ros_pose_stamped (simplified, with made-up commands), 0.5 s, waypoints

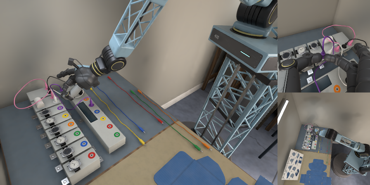R 924 46 145, 80 -3 -60, 0 -100 5, 4, tips 0 -16 158, 30 95 177, 0 11 161, -30 94 176. Base. Camera 756 662 612, -22 -76 -61, -97 21 9
pose: {position: {x: 0.9242, y: 0.0463, z: 0.1453}, orientation: {x: 0.893, y: 0.013, z: 0.449, w: 0.021}}
gripper: {position: 0.0038}
thumb: {thumb_x: 0.0000, thumb_y: -0.0162, thumb_z: 0.1583}
index: {index_x: 0.0303, index_y: 0.0947, index_z: 0.1766}
middle: {middle_x: 0.0000, middle_y: 0.0109, middle_z: 0.1607}
ring: {ring_x: -0.0303, ring_y: 0.0942, ring_z: 0.1759}
base: {forward: 0.0000, left: 0.0000, turn_left: 0.000}

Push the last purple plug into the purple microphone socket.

pose: {position: {x: 0.9542, y: 0.0581, z: 0.1044}, orientation: {x: 0.884, y: 0.029, z: 0.464, w: -0.038}}
gripper: {position: 0.0000}
thumb: {thumb_x: 0.0000, thumb_y: 0.0047, thumb_z: 0.1431}
index: {index_x: 0.0303, index_y: 0.0944, index_z: 0.1767}
middle: {middle_x: 0.0000, middle_y: -0.0201, middle_z: 0.1367}
base: {forward: -0.0002, left: 0.0000, turn_left: 0.000}
